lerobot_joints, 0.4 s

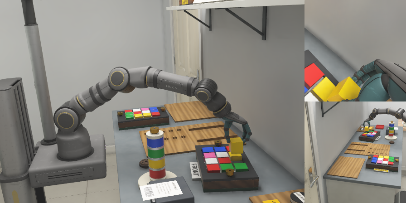R joints 13 52 -28 53 42 47 -35, 643 -239 1036, 0 0 -100, 98 -17 0, 36, tips 13 12 104, 18 61 105, 3 61 105. Torso joints 593. Base. Camera 223 -1204 1493, 13 95 -28, 99 -16 -7
{"j1.pos": 13.0, "j2.pos": 52.3, "j3.pos": -27.7, "j4.pos": 52.6, "j5.pos": 42.5, "j6.pos": 47.2, "j7.pos": -34.7, "grip.pos": 45, "thumb_x.pos": 12.8, "thumb_y.pos": 12.4, "thumb_z.pos": 104.5, "index_x.pos": 17.6, "index_y.pos": 60.7, "index_z.pos": 105.3, "middle_x.pos": 3.2, "middle_y.pos": 61.2, "middle_z.pos": 105.2, "t1.pos": 593.2, "forward.pos": 0.0, "left.pos": 0.0, "turn_left.pos": 0.0}

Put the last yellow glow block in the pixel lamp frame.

{"j1.pos": 15.5, "j2.pos": 55.5, "j3.pos": -27.0, "j4.pos": 49.4, "j5.pos": 43.1, "j6.pos": 46.6, "j7.pos": -35.3, "grip.pos": 26, "thumb_x.pos": 13.2, "thumb_y.pos": 27.4, "thumb_z.pos": 101.7, "index_x.pos": 17.8, "index_y.pos": 51.3, "index_z.pos": 103.3, "middle_x.pos": 3.5, "middle_y.pos": 56.0, "middle_z.pos": 104.2, "t1.pos": 593.2, "forward.pos": -0.1, "left.pos": 0.2, "turn_left.pos": 0.0}
